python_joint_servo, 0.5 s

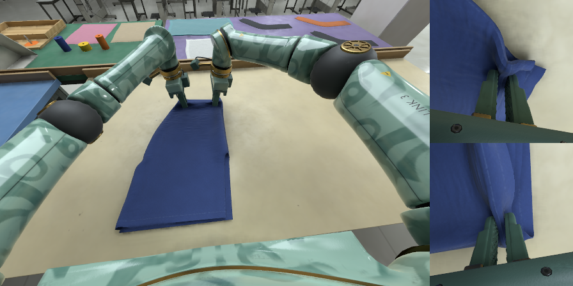R joints 104 9 -99 53 -106 91 -74, 649 -53 26, 0 14 -99, 100 0 0, 11. L joints 87 7 -61 53 106 -117 -11, 652 69 26, -1 -14 -99, 100 0 -1, 11. Torso joints 202. Base. Head -6 57. Camera 199 -7 420, 54 -5 -84, -10 -99 0
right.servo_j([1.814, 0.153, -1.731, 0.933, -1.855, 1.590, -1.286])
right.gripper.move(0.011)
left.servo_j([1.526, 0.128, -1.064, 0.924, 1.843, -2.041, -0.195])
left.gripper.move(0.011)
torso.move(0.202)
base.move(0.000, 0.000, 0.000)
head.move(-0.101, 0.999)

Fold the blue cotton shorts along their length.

right.servo_j([1.810, 0.170, -1.733, 0.942, -1.856, 1.584, -1.291])
right.gripper.move(0.002)
left.servo_j([1.525, 0.110, -1.066, 0.910, 1.831, -2.029, -0.197])
left.gripper.move(0.002)
